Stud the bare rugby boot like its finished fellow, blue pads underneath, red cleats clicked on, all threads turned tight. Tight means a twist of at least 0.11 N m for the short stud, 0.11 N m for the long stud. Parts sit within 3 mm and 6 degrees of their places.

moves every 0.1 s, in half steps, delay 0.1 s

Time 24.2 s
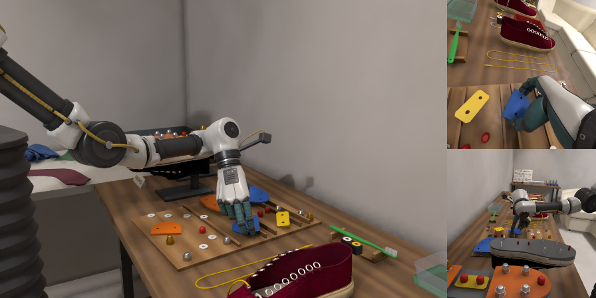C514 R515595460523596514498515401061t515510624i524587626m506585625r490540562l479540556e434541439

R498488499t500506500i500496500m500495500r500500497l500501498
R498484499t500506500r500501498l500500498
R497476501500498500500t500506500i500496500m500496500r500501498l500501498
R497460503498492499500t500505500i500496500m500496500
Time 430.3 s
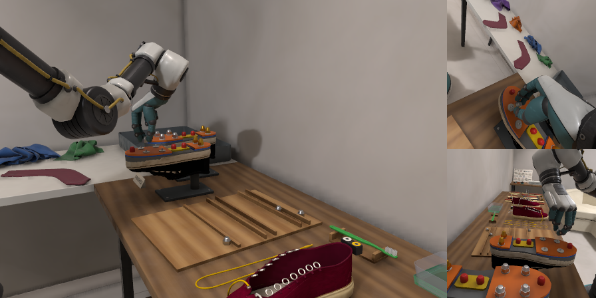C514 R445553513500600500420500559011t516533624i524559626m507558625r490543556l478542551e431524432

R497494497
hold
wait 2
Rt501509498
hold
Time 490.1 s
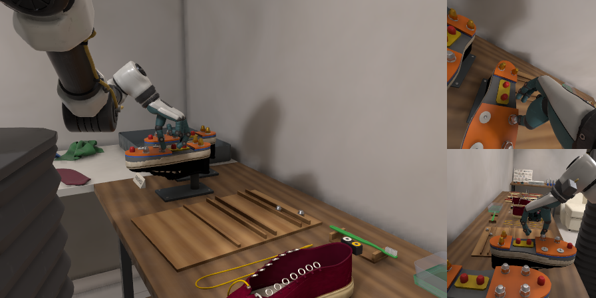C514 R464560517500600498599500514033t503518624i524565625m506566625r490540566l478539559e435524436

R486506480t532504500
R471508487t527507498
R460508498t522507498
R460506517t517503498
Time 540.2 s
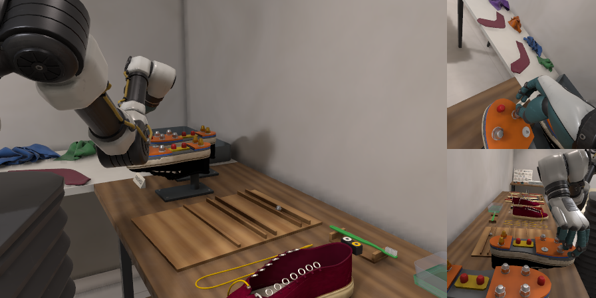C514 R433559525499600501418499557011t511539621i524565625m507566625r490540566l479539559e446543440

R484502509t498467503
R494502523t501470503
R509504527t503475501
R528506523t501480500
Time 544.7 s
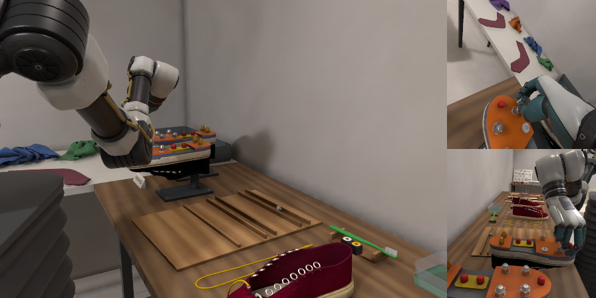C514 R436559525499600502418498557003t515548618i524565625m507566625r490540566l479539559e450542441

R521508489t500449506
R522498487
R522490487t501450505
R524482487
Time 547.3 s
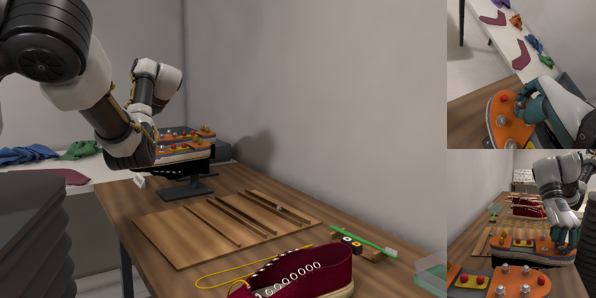C514 R439561524500600500418500557014t515533625i524560626m506562625r490540566l479539559e451543440

Rt501516494i498492497m500492497r500500497l500500497
Rt501517494i498490497m499491497l501500497
R498496499500520500500t501515495i498491497m499493497r500500497
R498496499500562500500t501516495i498490497r500500497l501501498
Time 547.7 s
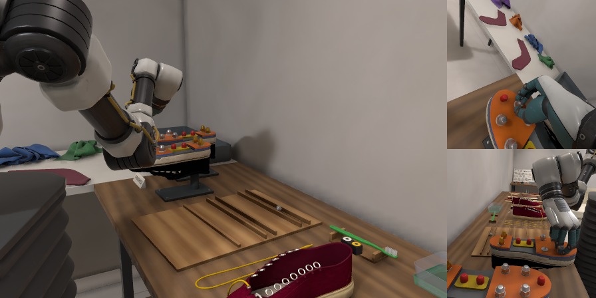C514 R439561524500600500419500558010t515535624i524560626m506559625r490540563l479539557e451543439

R498496499500596500500t502518494i498489496m500493497l500500498
R498496499500612500500t502520492r500500497l500500498
R499496502501614498500t502521492i497488495m500493497r500500497l500500498
R499496502501614498500l500501498
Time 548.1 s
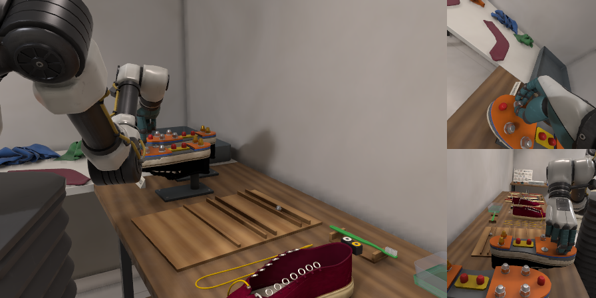C514 R439561524499600500461500592009t515535624i525560625m506559624r491540561l479540555e442550434

R499494502501614498500r500501497l500501498
R499494502501614498500
R502494501501612498500
R502494501501614498500i498489496r499501499l500501499
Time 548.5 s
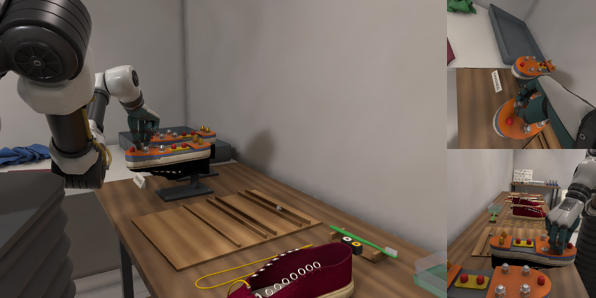C514 R438561524499600500538501592009t515534624i524559625m506558624r491541557l479541552e426550431

R502494501499614497500
R500494500499610497500
R501494498501602498500t505522491r500502499
R503494499501588498500
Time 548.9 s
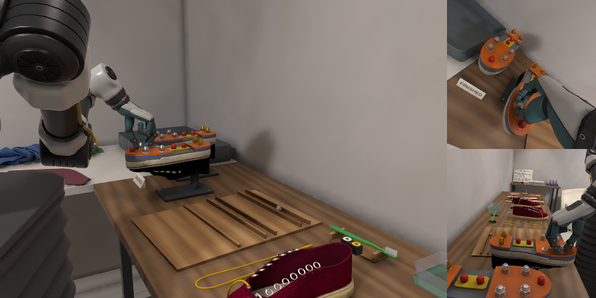C514 R438561524499600500595501530009t513535624i524559625m506559624r490542556l478542551e419535441

R503494499500576500500
R503494499500566500500
R503494497500544500500
hold
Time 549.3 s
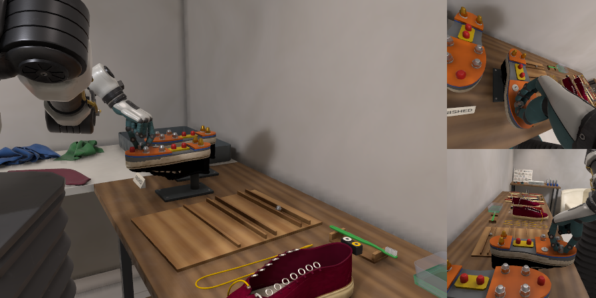C514 R438561524500600500598500481009t513535624i524559625m506559624r490543556l478542551e420520450

R503494497500506500500
hold
hold
Rt506522492
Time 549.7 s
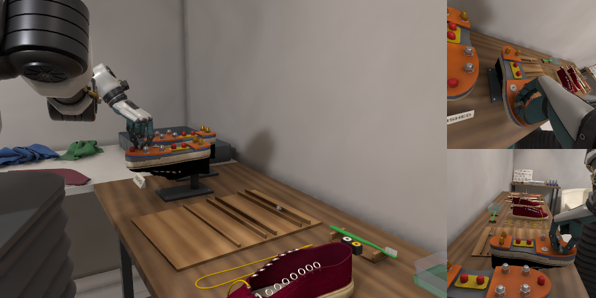C514 R438561524500600500597500476009t514535624i524559625m506559624r490543556l478542551e420519450

Rt504514495i498493497m500496498
Rt501503499i500498500m500499500
Rt500499500i500501500m500502500
R501494498t500497500i500504500m500504500
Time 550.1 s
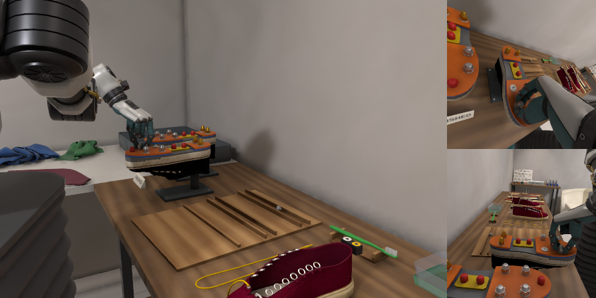C514 R439561524500600500597500476011t514533624i524559625m506559624r490543556l478542551e420519450

hold
hold
R499496497500492500500
R499496497500468500500
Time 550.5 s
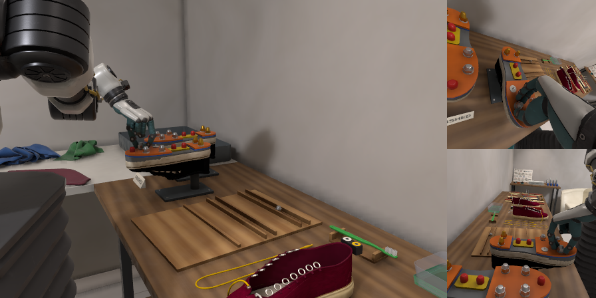C514 R439561524500600500597500476018t514530624i524563625m506562624r490543556l478542551e420518450

R497498497500446500500
R498498495500436500500
R499496496500424500500
R499496497501404498500
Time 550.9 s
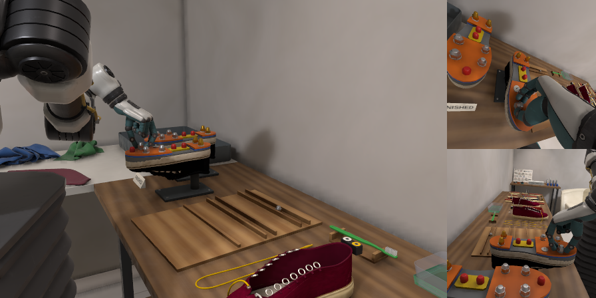C514 R439561525499600500599501513018t514530624i524563625m506563624r490543556l478542551e419534442

R499498497501392498500
R499498497501384498500
R501496498500382500500t499501499
R501496498500382500500
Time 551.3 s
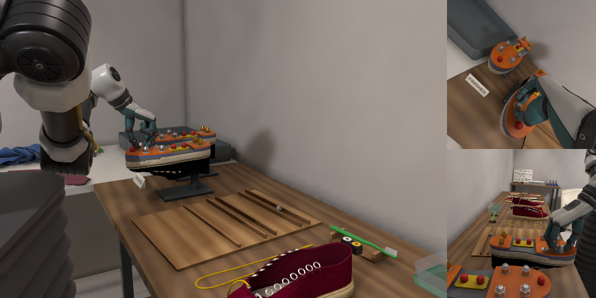C514 R439561524500600500571501571018t514530624i524563625m506563624r490543556l478542551e421545434

R498496499502380501500
R498496499502380501500t499501500
R498494499502380501500
R496494499500380500500
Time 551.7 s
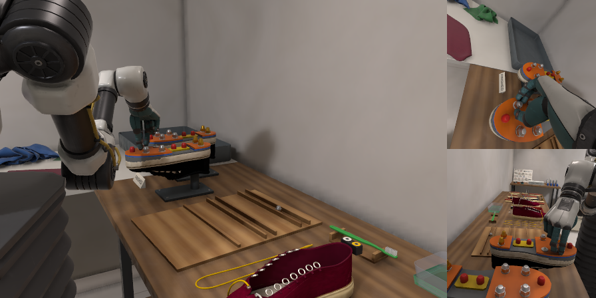C514 R439561525500600500485500599018t514530624i524563625m506563624r490543556l478542551e439551433

R497494497500380500500t501500500r500498502l500499502
R497496497499380502500
R499494497499404502500t501500500r500499502
R499494497499450502500r500500501l501500501
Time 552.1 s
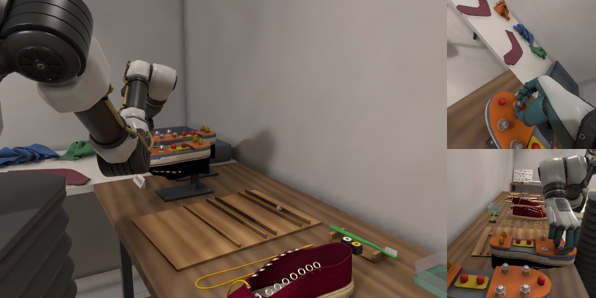C514 R439561525501600500423500564018t514530624i524563625m506563624r490541557l478541553e449544439

Rm500501500r500500502l500500502
Rm500501501r500498503l500500503
Rt500499501i500501501r500498504l500500503
Rt501503501i500496501m500497501r500499506l501498505
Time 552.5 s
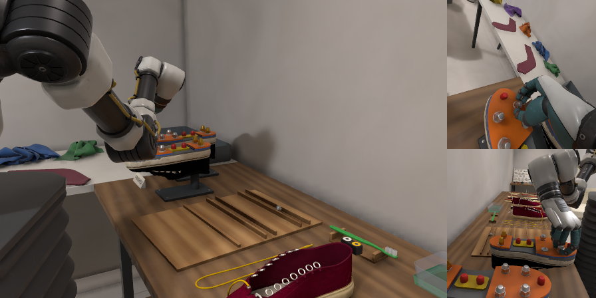C514 R439561524500600501411500545019t514530624i524563625m506564625r490540560l478541555e451539442

Rm500496500
Rt501505500i500493500m500495500
Rt500501500i500494499m500495500
Ri500498499m500495500
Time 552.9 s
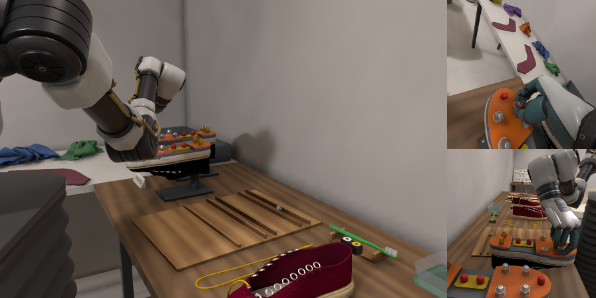C514 R439561524500600500411500545013t515532625i524560626m506560625r490540566l479539560e451539442

Rm500495500
Rt501507498i499494498m500498499
Rt501515495i498490497m500496497r500501498l500501498
R499496497500508500500t502519494i498489497m500494496r500500497l501500497
R499496497500546500500m500493496l501500497
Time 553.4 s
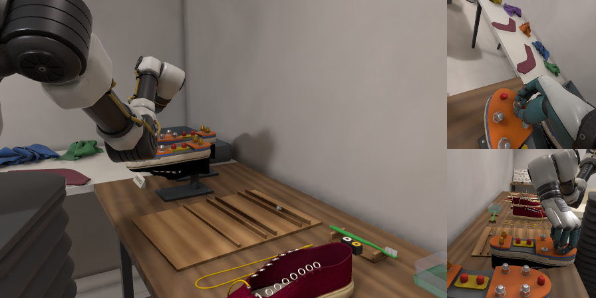C514 R439561525500600500411500546010t514533624i525558626m506557625r490540565l479539559e451539442

R497496497500588500500r500500497l501501497
R497496497500612500500i497489496r500500497l501500497
R497496497500618500500t503519494i497488496m499492497l500500498
R497496497501620498500t504521492i497487495m499491495r500500497l500500498
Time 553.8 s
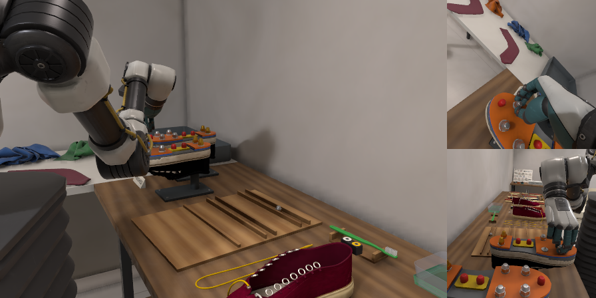C514 R439561524499600500453500588009t514534624i525558626m506556625r490540561l479540555e442550434

R497496497501620498500t505523491i497486495m499490495l500500498
R497496497501620498500r500501497l500501498
R496496499499620497500l500501498
R496496499499618497500
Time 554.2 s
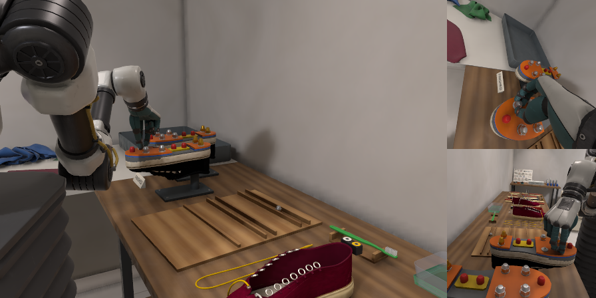C514 R439561524499600500534500594008t514534624i525558626m506556625r491540558l479540553e425549431

R496496499498618499500r499501499l500501499
R496496501500616500500
R497496501499612497500
R498496499499598497500t507524491r500502499l500501499
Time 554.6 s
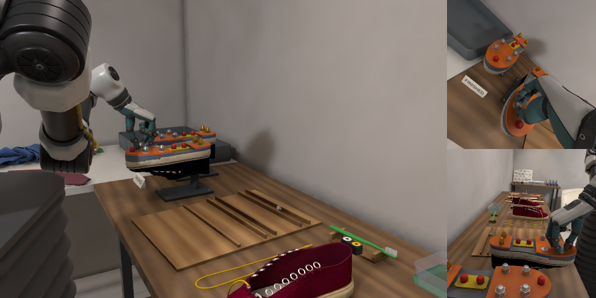C514 R439561524499600501592501539008t513533624i525557626m506556625r490541557l478541551e419537440

R498496499498582499500
R497496501500572500500
R498496499500556500500
R500496500500532500500
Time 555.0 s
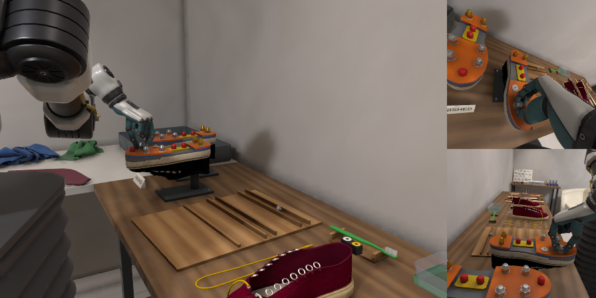C514 R439561524500600501599500484008t512533624i525557626m506556625r490543556l478542551e420521449

R500494500
Rt509524491m500491496
hold
Rt507520494i497489496m500493497
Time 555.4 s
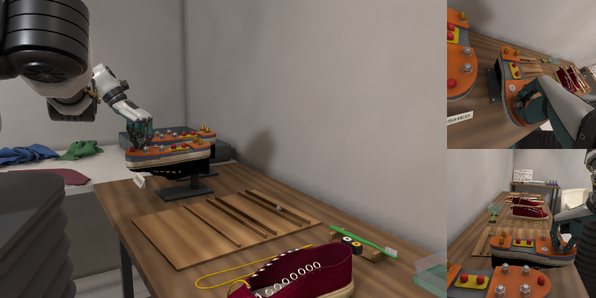C514 R439561524500600501597500475008t513533624i525557626m506556625r490543556l478542551e420519450

Rt502508498i499496499m500497499
Rt499499500i500501500m500501500
Rt499497500i500503500m499503500
Rt500496499i500505499m499505499
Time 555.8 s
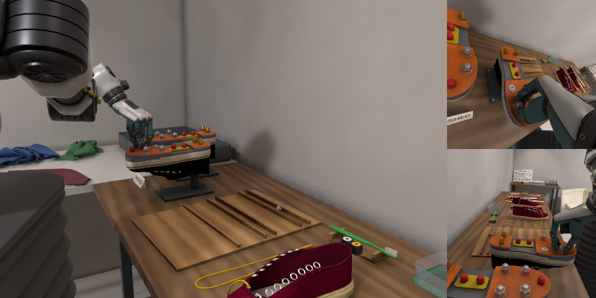C514 R439561524500600501597500475011t512531625i525558626m506557625r490543556l478542551e420519450

Rt502495499i499508499m500507499r500499502l500499501
Rt503496500i499506500m501506500r500498506l501498505
Rt502500500i499503500m501503501r500499505l500498504
R498496495500496500500i499500500r500499503l501498506
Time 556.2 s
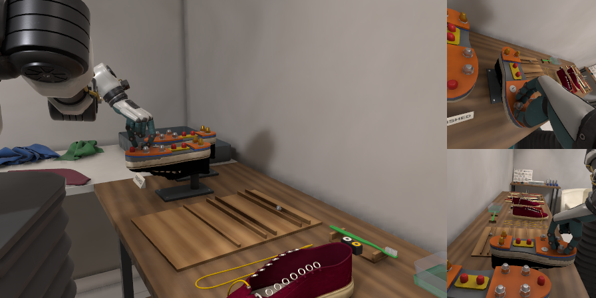C514 R439561524500600501597500476024t514526624i524565626m506564625r490541559l478540553e420519450

R497498497500476500500t500503500r500498504
R497498497500452500500l501499504
R499498497500436500500t500501500
R499496496500424500500r500500502
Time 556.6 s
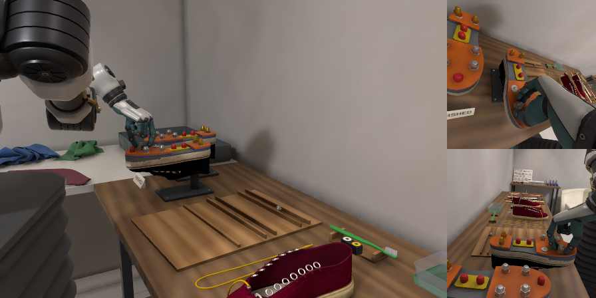C514 R439561524500600500600500497021t515529624i524565625m506564625r490539564l479539559e419530445

R499496497500408500500
R499496497501392498500r500501501
R499496497501386498500r500501501
R499496496501384498500
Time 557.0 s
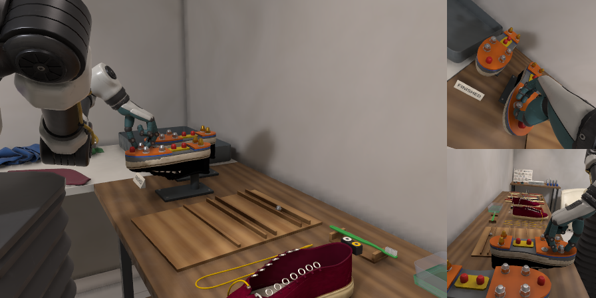C514 R439561524499600500580501560020t515529624i524565625m506564625r490540565l479539559e421545434

R499496497501382498500
R498496499501380498500
R498496499500380500500
R498496499500380500500
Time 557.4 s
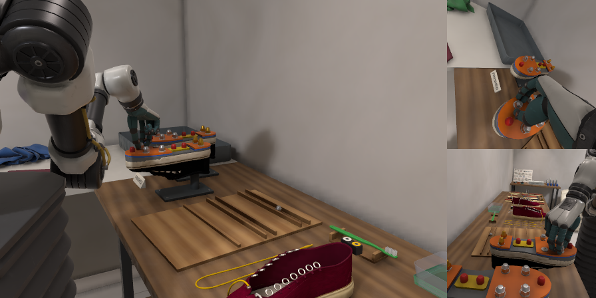C514 R439561524500600500510500599020t515529624i524565625m506564625r490540566l479539559e433551431

R499496497500380500500
R497496497499382502500
R499496497499382502500
R499494497499398502500
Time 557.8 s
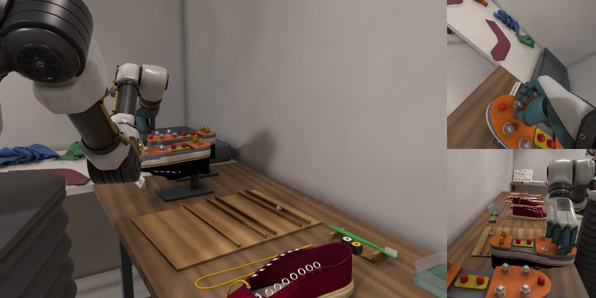C514 R438561524501600500434500575020t515529624i524565625m506564625r490540566l479539559e449545438

R499494497499440502500
R498494495499478502500
R499496496
hold
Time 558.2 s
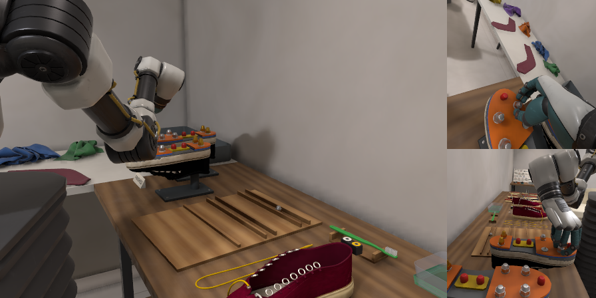C514 R438561524500600501411500545020t515529624i524565625m506564625r490540566l479539559e451539442

Rt500503500i500497500m500496500
Rt500504500i500495500m500495500
Ri500495500m500495500
Rt500499500i500495500m500495500
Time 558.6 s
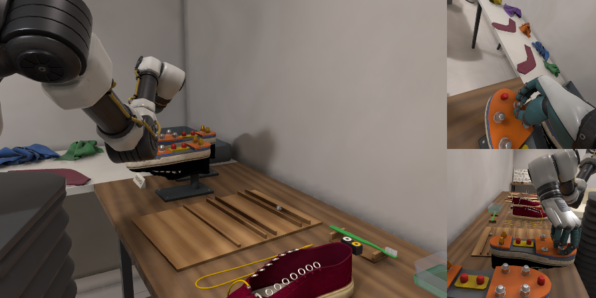C514 R439561524500600500411499545016t515531624i524562625m506561625r490540566l479539559e451539442

Ri500495500m500499500
Rt500503499i500498499m500498499
Rt501513496i499496498m500495497r500500498l500501499
Rt502518495i498493497m499492496r500500497l501500497
R499496497500502500500t501516495
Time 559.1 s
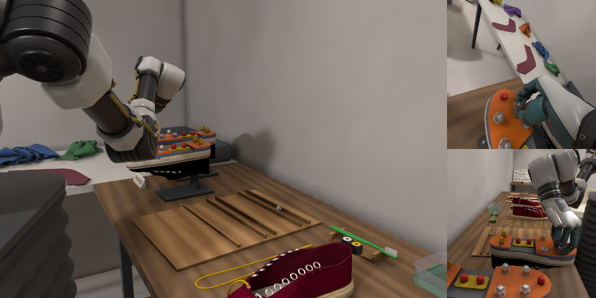C514 R439561524500600500411500545012t515531624i524559625m506559625r490540566l479539559e451539442

R499496497500538500500t501514496r500500497l501500497
R498498499501582498500r500500497
R499496497500610500500t501515495i499492497m500492496l500500498
R499496497500618500500t501517495i499491497m500491496r500500497l500500498
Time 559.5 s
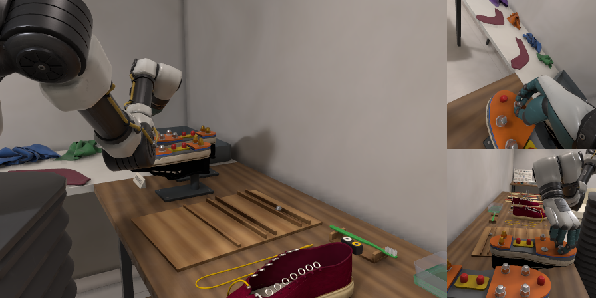C514 R439561524500600500433500574010t515533624i523558625m506559625r491540561l479539555e447548436

R500498500500620500500t501519493i498490496m500490495l500500498
R501498498501620498500t501520493m500489495r500500497l500501498
R501496498499620497500r499501498l500501498
R501496498499618497500
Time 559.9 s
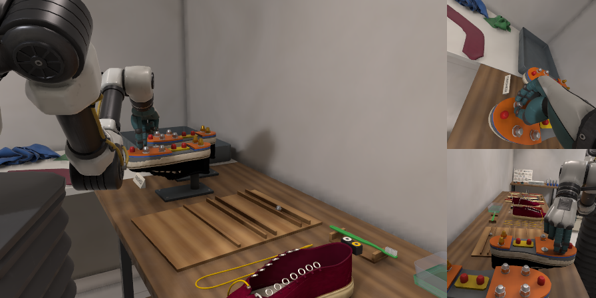C514 R439561524499600500499500600010t515533624i524557625m506558625r491540559l479539553e434551431

R501496498499620497500t501519494i498492497m499490496r500501499l500501499
R501496496501620498500t501520493r500501499
R501496498501618498500t501521492i498491496m499489495l500501499
R501496498501616498500r500501499l500501499
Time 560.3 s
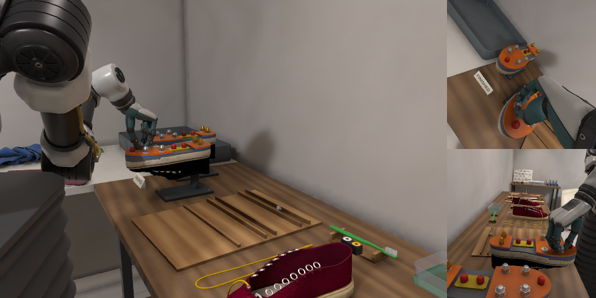C514 R438561524499600500573501568010t515533624i523558625m506558625r490541557l479541552e421545434

R501496496500602500500i499491497m500490495r500501499
R501496496500586500500
R501496498500574500500
R499496496500560500500
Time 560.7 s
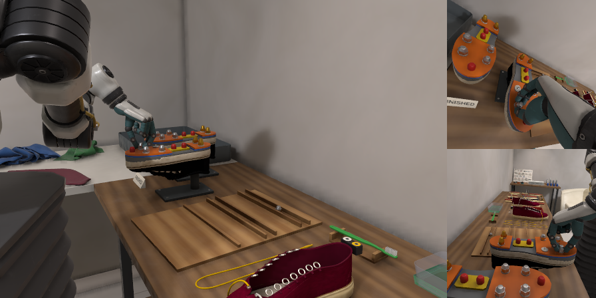C514 R439561524500600500600500503010t514533624i524557625m506558625r490542556l478542551e419530445

R499496496500536500500
hold
hold
Rt504519493i498493497r499501500
